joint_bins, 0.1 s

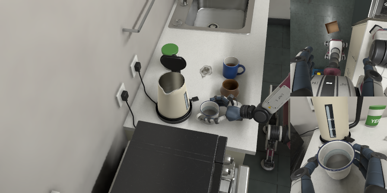R joints 99 -7 -26 89 -63 -46 -112, 446 -560 61, -17 -91 -38, -98 18 0, 84, tips 0 -56 146, 23 46 147, 0 46 147, -23 46 147. L joints 153 3 62 81 -25 -88 150, 388 -39 484, 0 0 -100, 0 -100 0, 126, tips 0 76 145, 23 -74 147, 0 -74 147, -23 -74 147. Torso joints 323. Camera 1272 -479 1172, -58 -28 -76, -28 95 -13

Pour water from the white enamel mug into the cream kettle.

125 129 128 125 128 128 129 146 128 130 128 128 128 128 128 128 128 128 128 128 128 128 128 128 128 128 128 255 128 128 128 128 128 128 128 128 128 128 128 128 128
